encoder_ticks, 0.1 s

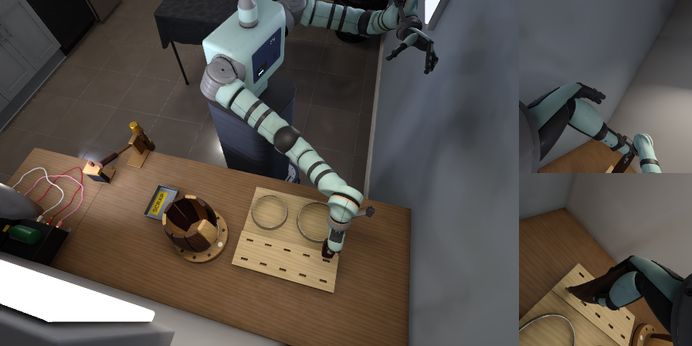R joints 70 12 55 48 -20 -106 74, 611 -434 246, -6 19 -98, 31 -93 -20, 9, tips 13 24 104, 19 45 105, 4 46 105. L joints 74 38 -27 93 86 -52 95, 540 -20 603, -4 -98 -22, -99 7 -15, 81, tips 13 10 103, 18 -89 104, 3 -89 105. Torso joints 382. Base. Camera 581 -717 1115, -31 37 -88, 82 57 -5
2849,2182,2674,2597,1817,840,2885,9,13,24,104,19,45,105,4,46,105,2885,2477,1740,3105,3032,1451,3124,81,13,10,103,18,-89,104,3,-89,105,382,0,0,2048

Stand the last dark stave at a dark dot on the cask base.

2803,2149,2684,2748,1836,763,2885,0,14,37,101,17,37,102,4,42,104,2885,2476,1740,3105,3031,1451,3125,81,13,10,103,18,-89,104,3,-89,105,382,0,0,2048
